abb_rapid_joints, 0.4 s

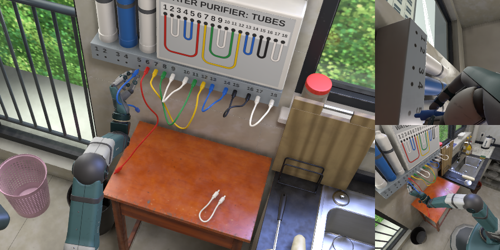R joints -15 35 100 -93 -59, 721 160 427, 87 -29 39, -10 68 73, 2, tips 12 34 125, 17 58 126, 7 45 62. Torso joints 513. Base. Camera -333 -455 1649, 59 22 -78, 40 -91 4
MoveAbsJ [-15.3,34.6,99.9,-93.3,-58.7], vmax, fine, tool0;
g_MoveTo 2.4;
Set_thumb [12.3,34.1,124.7];
Set_index [16.9,58.0,125.8];
Set_middle [6.5,44.9,62.2];
Set_torso [513.4];
Set_base [0.0,0.0,0.0];

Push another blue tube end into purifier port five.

MoveAbsJ [-15.3,34.6,99.9,-93.3,-58.6], vmax, fine, tool0;
g_MoveTo 0.0;
Set_thumb [16.2,48.4,120.3];
Set_index [18.3,45.9,121.6];
Set_middle [6.5,45.0,62.1];
Set_base [-0.1,0.0,0.0];
